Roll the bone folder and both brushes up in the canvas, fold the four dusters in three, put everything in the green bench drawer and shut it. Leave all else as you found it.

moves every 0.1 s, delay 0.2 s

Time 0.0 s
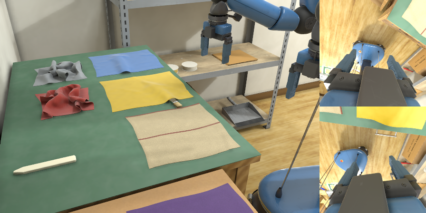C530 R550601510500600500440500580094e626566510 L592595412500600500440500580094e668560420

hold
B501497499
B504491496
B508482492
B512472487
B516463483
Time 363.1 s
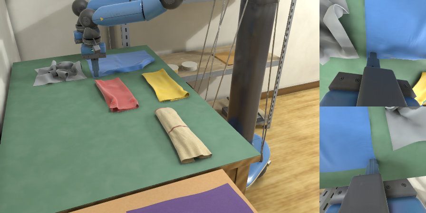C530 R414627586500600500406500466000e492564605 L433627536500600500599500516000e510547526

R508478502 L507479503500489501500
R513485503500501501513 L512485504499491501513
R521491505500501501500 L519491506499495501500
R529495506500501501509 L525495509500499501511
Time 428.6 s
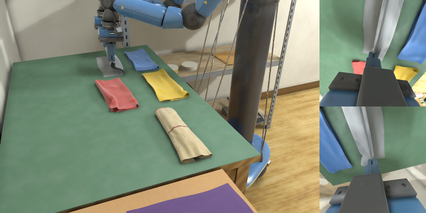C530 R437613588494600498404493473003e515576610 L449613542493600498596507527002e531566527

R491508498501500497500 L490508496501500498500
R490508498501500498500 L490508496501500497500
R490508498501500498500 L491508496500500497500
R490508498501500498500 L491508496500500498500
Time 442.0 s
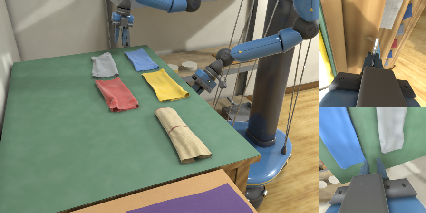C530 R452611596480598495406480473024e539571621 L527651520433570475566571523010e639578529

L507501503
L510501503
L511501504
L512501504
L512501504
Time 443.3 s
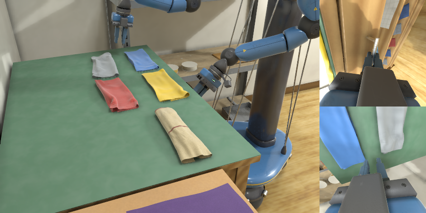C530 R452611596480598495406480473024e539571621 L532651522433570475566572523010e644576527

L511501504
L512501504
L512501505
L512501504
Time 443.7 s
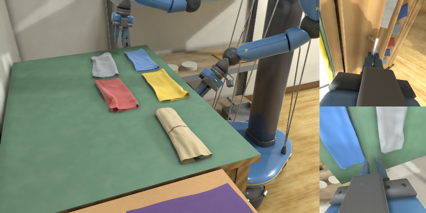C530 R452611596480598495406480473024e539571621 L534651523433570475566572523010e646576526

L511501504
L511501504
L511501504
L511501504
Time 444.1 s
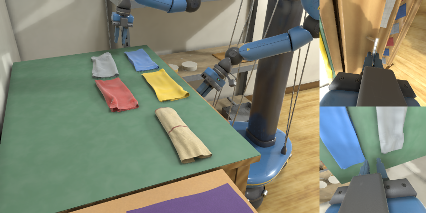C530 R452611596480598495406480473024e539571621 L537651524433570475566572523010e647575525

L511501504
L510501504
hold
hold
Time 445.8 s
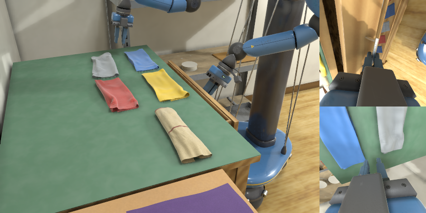C530 R452611596480598495406480473024e539571621 L545651527441578478574562526010e651573523

L512502504502500495500
L512502504503501495500
L512502504503501495500
L513502504502500495500
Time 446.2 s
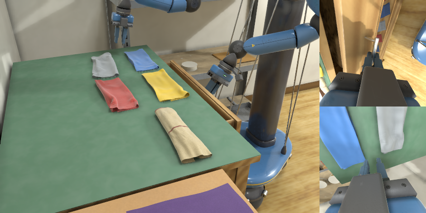C530 R452611596480598495406480473024e539571621 L548651528446582480577558527010e652573522

L513502504502500495500
L512502504502500495500
L512502503502500495500
L513503504502500495500
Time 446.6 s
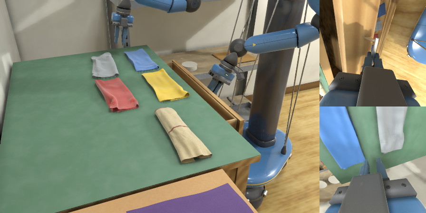C530 R452611596480598495406480473024e539571621 L550651529450585483580553528010e653573523

L513503504502500495500
L513503504502500495500
L513503504502501495500
L513503504502501495500
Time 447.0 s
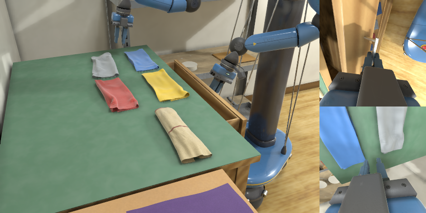C530 R452611596480598495406480473024e539571621 L553651530454588484583548529010e654572523

L513503504502500494500
L513503504502500494500
L512503503501500495500
L512503503501500495500
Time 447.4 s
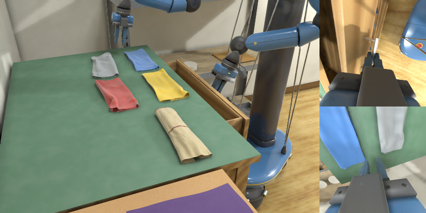C530 R452611596480598495406480473024e539571621 L556651531459590486585543530010e654572523

L513503504502500495500
L513503504502500495500
L513503503502500495500
L513503503502500495500
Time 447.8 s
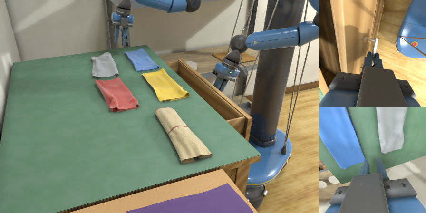C530 R452611596480598495406480473024e539571621 L558651532462592487587540530010e655572522

L513503503501500494500
L513503503501500495500
L513503503502500495500
L513503503502501495500
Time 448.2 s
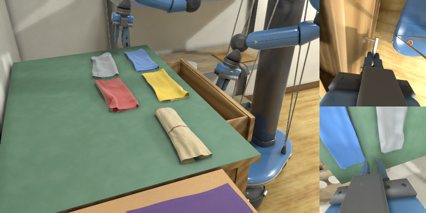C530 R452611596480598495406480473024e539571621 L561651533467594489589534531010e655572522

L513503503501500495500
L514503503501500494500
L513503503501500494500
L513503503501500495500
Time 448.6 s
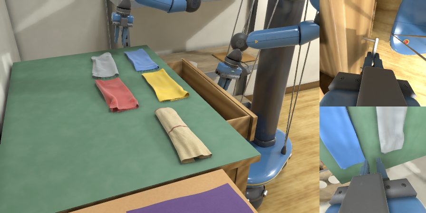C530 R452611596480598495406480473024e539571621 L564651533471595491590530532010e655571522

L513503503502501495500
L514503503502501495500
L513503503501500495500
L514503503501500495500
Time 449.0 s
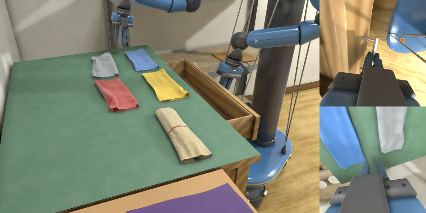C530 R452611596480598495406480473024e539571621 L566651534476597492591525532010e656571522

L513503503501500495500
L514503503501500495500
L513503503501500495500
L513503503
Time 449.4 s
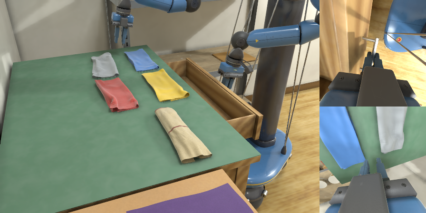C530 R452611596480598495406480473024e539571621 L569651535479598494592522532010e656571522

L513503503501501496500
L514503503501501495500
L513503503501500495500
L513503503501500496500
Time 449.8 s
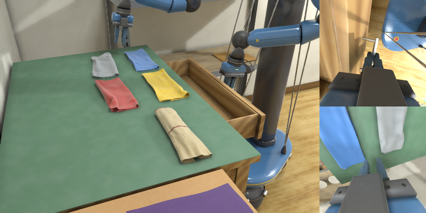C530 R452611596480598495406480473024e539571621 L572651536483598495593518532010e657571521

L513503503501500496500
L513503503501501496500
L513503503501501496500
L513503502501500495500
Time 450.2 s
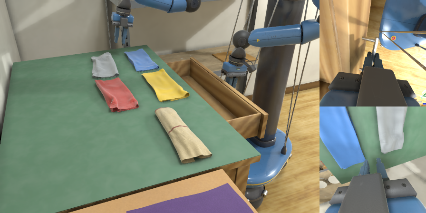C530 R452611596480598495406480473024e539571621 L574651537486599496593515533010e657570520

L513503502501500495500
L513503503501500496500
L514503503501501496500
L514503503501501495500
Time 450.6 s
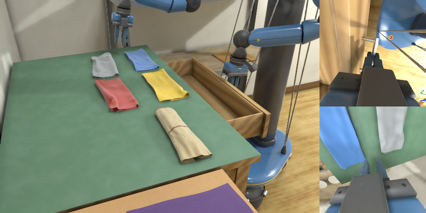C530 R452611596480598495406480473024e539571621 L577651538489599497594511533010e657570520

L513503502
L513503502501500496500
L514503502
L514503502501500496500
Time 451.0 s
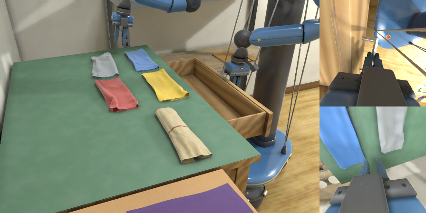C530 R452611596480598495406480473024e539571621 L579651539492600498594508533010e658570519

L513502502
L513502502
L513502502500501496500
L513502502
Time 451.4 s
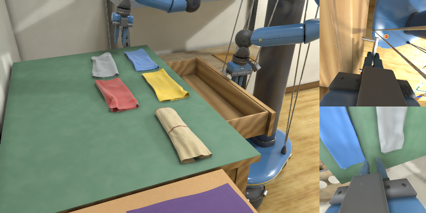C530 R452611596480598495406480473024e539571621 L582651540494600499594506533010e659569518

L513502502
L513502502501500497500
L513502502
L513502502500500497500
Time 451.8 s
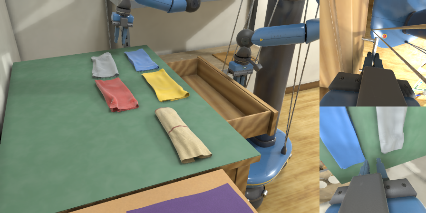C530 R452611596480598495406480473024e539571621 L584651541496600499594504533010e659569516

L513502502500500497500
L513502502500501497500
L513502502501501496500
L512502501
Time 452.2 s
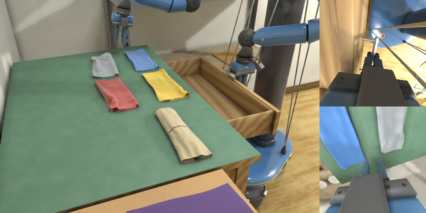C530 R452611596480598495406480473024e539571621 L587651542497600500594503533010e660568514

L511502501
hold
hold
L501500500500500500500
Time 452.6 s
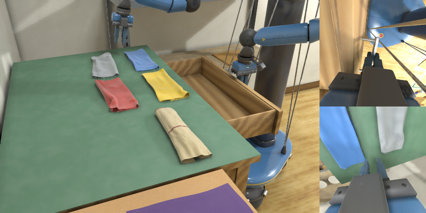C530 R452611596480598495406480473024e539571621 L589651542499600501594501533010e660567513

hold
hold
hold
hold
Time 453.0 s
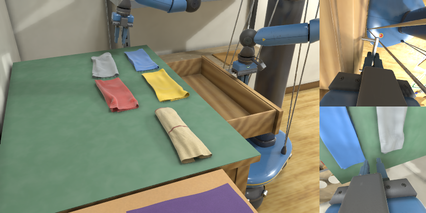C530 R452611596480598495406480473024e539571621 L589651543499600501594501533010e660567513

L500500500
hold
hold
hold
